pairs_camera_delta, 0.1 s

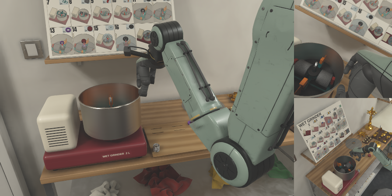R -24 -26 783, -17 87 47, -14 -49 86, 21, tips 22 27 129, 23 83 130, 8 52 90, -13 48 79. Base. Camera 562, -3 -90 -43

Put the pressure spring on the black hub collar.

position x=+37 y=+30 z=+5 rotation rx=+0.8 ry=-4.7 rz=-2.9 grip=-2 thumb thumb_x=+0 thumb_y=+2 thumb_z=-1 index index_x=+0 index_y=-2 index_z=-1 middle middle_x=+0 middle_y=+0 middle_z=-2 ring ring_x=+0 ring_y=+0 ring_z=+0 | base forward=+0 left=+0 turn_left=+0.0
